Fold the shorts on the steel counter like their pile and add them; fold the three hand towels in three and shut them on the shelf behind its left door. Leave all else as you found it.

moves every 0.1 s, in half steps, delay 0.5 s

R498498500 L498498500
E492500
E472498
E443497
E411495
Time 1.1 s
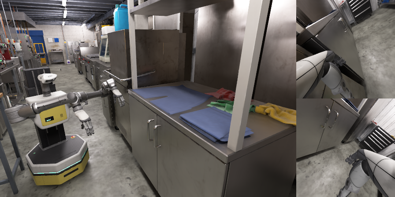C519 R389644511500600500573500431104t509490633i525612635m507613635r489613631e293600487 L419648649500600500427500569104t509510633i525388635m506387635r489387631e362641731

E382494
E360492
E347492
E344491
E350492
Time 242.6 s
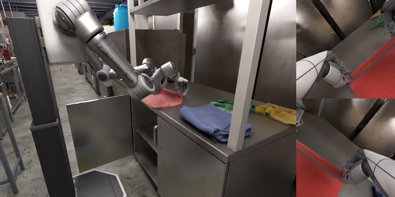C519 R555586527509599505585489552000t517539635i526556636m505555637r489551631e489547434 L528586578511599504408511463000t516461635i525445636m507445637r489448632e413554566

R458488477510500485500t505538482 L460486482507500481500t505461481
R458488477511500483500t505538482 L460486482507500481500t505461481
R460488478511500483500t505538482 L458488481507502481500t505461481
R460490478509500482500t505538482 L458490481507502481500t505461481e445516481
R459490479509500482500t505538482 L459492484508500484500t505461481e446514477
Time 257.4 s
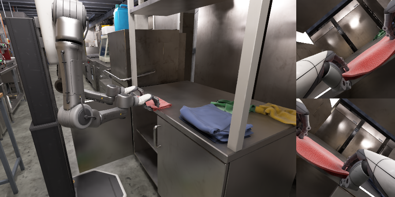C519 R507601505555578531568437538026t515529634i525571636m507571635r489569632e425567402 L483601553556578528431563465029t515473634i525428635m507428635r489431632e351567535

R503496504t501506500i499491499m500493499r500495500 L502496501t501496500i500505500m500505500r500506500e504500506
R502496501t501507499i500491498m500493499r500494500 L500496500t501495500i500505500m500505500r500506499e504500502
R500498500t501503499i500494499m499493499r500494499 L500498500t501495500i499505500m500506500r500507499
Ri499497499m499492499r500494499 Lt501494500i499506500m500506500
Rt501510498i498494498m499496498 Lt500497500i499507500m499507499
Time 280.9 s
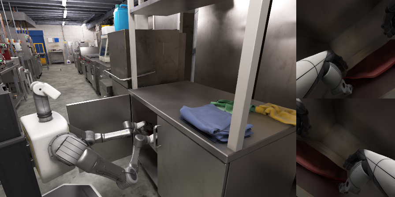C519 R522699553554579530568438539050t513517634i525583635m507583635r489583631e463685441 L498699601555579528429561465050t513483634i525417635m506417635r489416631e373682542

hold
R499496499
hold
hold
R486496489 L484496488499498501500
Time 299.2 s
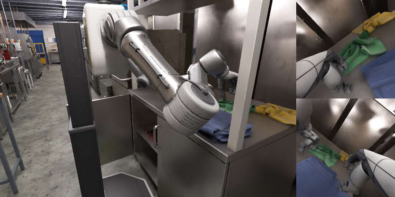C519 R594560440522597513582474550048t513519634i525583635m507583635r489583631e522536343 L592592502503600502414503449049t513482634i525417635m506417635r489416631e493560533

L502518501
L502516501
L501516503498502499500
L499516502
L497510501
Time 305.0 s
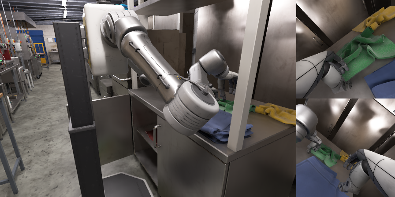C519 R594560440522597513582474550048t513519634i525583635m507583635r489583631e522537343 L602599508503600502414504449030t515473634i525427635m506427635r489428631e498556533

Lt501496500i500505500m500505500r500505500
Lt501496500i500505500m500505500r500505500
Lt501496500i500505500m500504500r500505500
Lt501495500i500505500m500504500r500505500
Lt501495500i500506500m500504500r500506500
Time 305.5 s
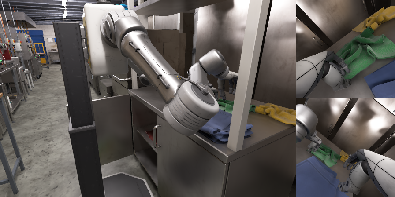C519 R594560440522597513582474550048t513519634i525583635m507583635r489583631e522537343 L602599508503600502414504449017t516467634i525434635m506433635r489437631e498556533

Lt501494500i500506500m500504501r500505500
L495502502t501493499i499502499m500505500
Lt501492499i499500499m500505500
L497504501t501497499m500506499
Lt502483495i499509497m500505498
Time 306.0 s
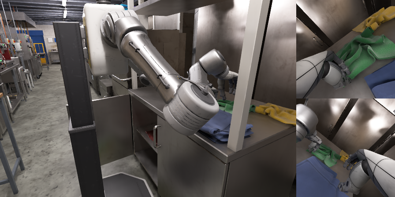C519 R594560440522597513582474550048t513519634i525583635m507583635r489583631e522537343 L602599508503600502414504449006t516463635i525442636m506440635r489445632e498556533

Lt504469488i497516493m499508495
Lt506459481i495521490m499511494
Lt505459481
Lt505460481i492517491
Lt505462481i495515492
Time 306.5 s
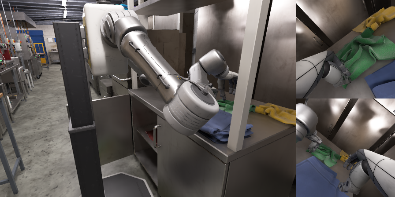C519 R594560440522597513582474550048t513519634i525583635m507583635r489583631e522537343 L602598508503600502414504449001t516463636i524446636m507445636r489449632e498556533

Lt505462481m497513493
Lt505462481i495515492
Lt505462481
L497502503t505464481
Lt505464482
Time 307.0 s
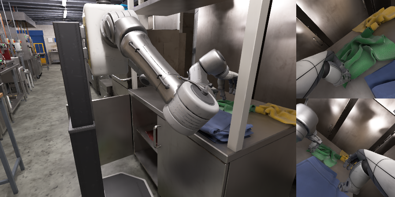C519 R594560440522597513582474550048t513519634i525583635m507583635r489583631e522537343 L602599508503600502414503449000t517458635i524453633m508443636r489449632e498556533

L497504503t505464482m502510495
Lt505464482
Lt505464482
Lt505464482
Lt505464482
Lt505464482
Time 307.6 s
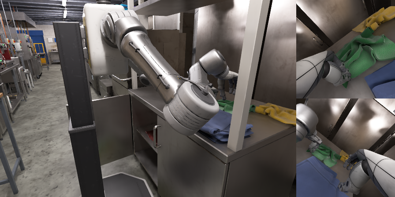C519 R594560440522597513582474550048t513519634i525583635m507583635r489583631e522537343 L602599508503600502414503450000t517457635i524450634m504446635r489449632e498556533

Lt505464482
L497502501t505464482
Lt505464482
Lt505464482
Lt505464481
Lt505464481
L490494509t505464482
L479478520t505464482
R497498501 L472472534t505464482
L468482543500502500500t505464482
L466492549500504500500t505464482e476508549
L467494550500504500500t505464482e479498563
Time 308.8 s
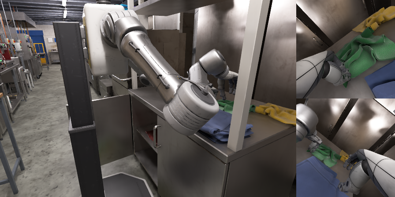C519 R594560440522597513582474550048t513519634i525583635m507583635r489583631e522537343 L602599508503600502414503449000t517456635i524450634m508446635r489449632e498556533

L467496550500504500500t505464482e479494563
L468496548499504502500t505464482e472504545
L475496537499504502500t505464482e475510520
L486498518t505464482
Lt505464482
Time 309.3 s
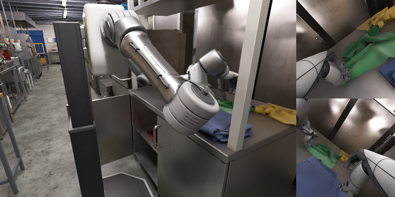C519 R594560440522597514582474550048t513519634i525583635m507583635r489583631e522537343 L594594518503600502413504451000t517456635i524450634m508445636r489449632e492559542

Lt505464482
Lt505464482m498512494
Lt505464482
Lt505464482
Lt505464481
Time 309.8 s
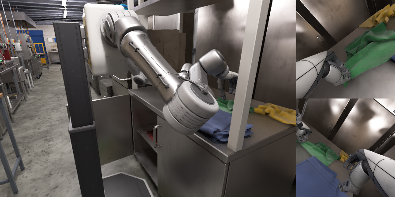C519 R594560440522597513582474550048t513519634i525583635m507583635r489583631e522537343 L589594527503600501411503454000t517456635i525450634m508445636r489449632e486560552

R495498507 L492498510t505464481
R490500524499498502500 L481498531500502500500t505464481
R487500538499496504500 L471498551t505464481
R486502546497496503500 L466498558500504500500t505464481
R486502546497498503500 L466498558t505464481
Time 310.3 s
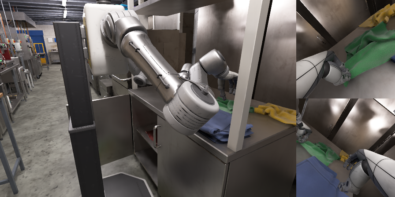C519 R594560440522597513582474550048t513519634i525583635m507583635r489583631e522537343 L589594527503600502411503454000t517456635i525450634m509445636r489449632e486560552

R486502542497498503500 L467498556500504500500t505464481e465496544
R486500540499498504500 L470498555t505464481e465494544
R486500542499496504500 L467498556500504500500t505464481
R487502544497496503500 L467498556t505464481
R487502544497498503500 L469496557500502500500t505464481
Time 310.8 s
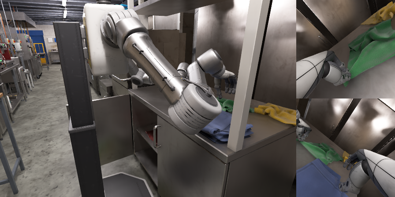C519 R592561448520597512582477552048t513519634i525583635m507583635r489583631e526539348 L583594537503600502410503456000t517456635i525450634m509445636r489449632e480561559

R485502544499498504500 L467498556500504500500t505464481
R487502544499496504500 L463498554t505464481
R487504544499498504500 L460500551500502500500t505464481
R489504545497498503500 L459498548500504500500t505464481e457486539
R488504547497498503500 L457500548t505464481
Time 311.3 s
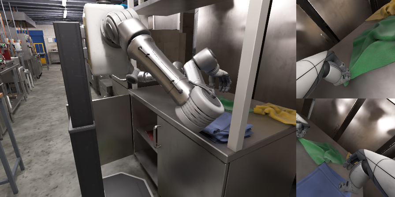C519 R588562459516598510581481555048t513519634i525583635m507583635r489583631e533543358 L575594552503600502409504458000t517456635i525450635m509445636r489449632e469560570

R488506547496498505500e524504548 L456500547500504500500t505464481
R491508546498498506500e523504546 L456500545t505464481
R491506546499498504500e519506549 L456498545500502500500t505464481
R489506545497498503500e517508550 L456498545499504502500t505464481
R488506547497498503500e516504552 L456498547t505464481
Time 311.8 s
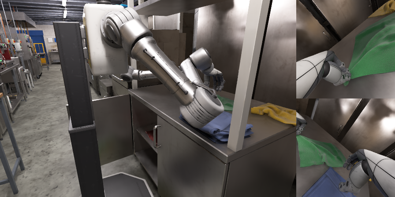C519 R586564471513599508581485557048t513519634i525583635m507583635r489583631e538547369 L565593566503600502408504461000t517456635i525449635m509445636r489449632e457558580

R488506547499498504500 L456500545500504500500t505464481
R489506545499498504500 L456500545t505464481
R492504538499500504500 L461500538500502500500t505464481
R494502519499500502500 L479498520t505464481
Lt505464481
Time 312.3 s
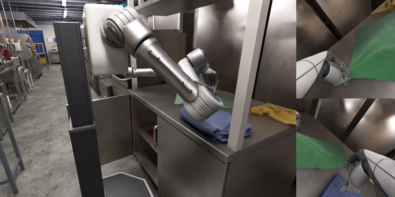C519 R583566484509599506580490559048t513519634i525583635m507583635r489583631e543549382 L554594579503600501407503464000t517456635i525449635m509445636r489449632e444554588

Lt505464481
Lt505464481
Lt505464481
Lt505464481
R497498497 L499496497t505464481
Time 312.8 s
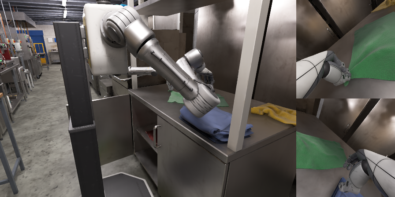C519 R581568493506600504580493560048t513519634i525583635m507583635r489583631e546550393 L546594588503600501406503466000t517456635i525449635m509445636r489449632e432549593

Lt505464481
Lt505464481
Lt505464481
R499498497 L499498497t505464481
Lt505464481
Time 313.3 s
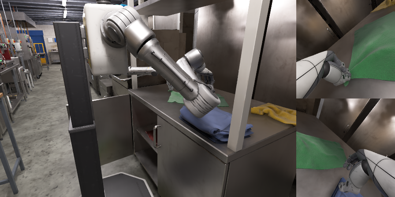C519 R581568493506600504580493560048t513519634i525583635m507583635r489583631e546550393 L546594588503600501406503466000t517456635i525449635m509445636r489449632e433549593

L501498498t505464481
L503498497t505464481 B499501500
L506498496t505464481 B498502501
L507496494t505464481 B497502501
L509498495500502500500t505464481 B496502501
L512498492t505464481 B495503501
R499498497 L516498491t505464481 B494504502
L518498492t505464481 B493505502
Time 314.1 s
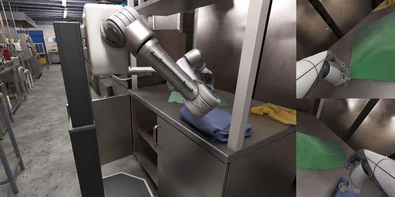C519 R581568493506600504580493560048t513519634i525583635m507583635r489583631e546550393 L546594588503600501406503466000t517456635i525449635m509445636r489449632e433549593

L520498493t505464481 B492506502
L523496492501502498500t505464481 B491506502
L526496489t505464481 B491506503
L527498487t505464481 B490507503
L529498488t505464481 B490507503
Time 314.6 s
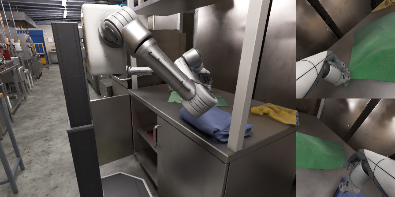C519 R578568494506600504580493560048t513519634i525583635m507583635r489583631e543550394 L546594588503600501406503466000t517456635i525449635m509445636r489449632e433550593

L531498489500502500500t505464481 B489508503
L531498487t505464481 B488508503
L533496488t505464481 B487508503
L533496483t505464481 B487509503
L535496484501502498500t505464481 B487509504
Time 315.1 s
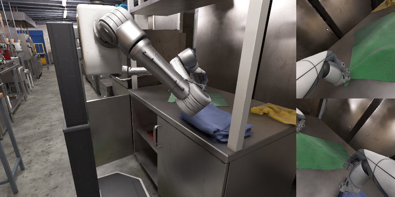C519 R572568497506600504579493561048t513519634i525583635m507583635r489583631e538550396 L546594588503600501406504466000t517456635i525449635m509445636r489449632e433551593

L537498485t505464481 B487509504
L539498486500502500500t505464481 B487510504
L539498486500502500500t505464481 B486510504
L539498486t505464481e543492491 B486510504
L538496484501502498500t505464481 B486510504
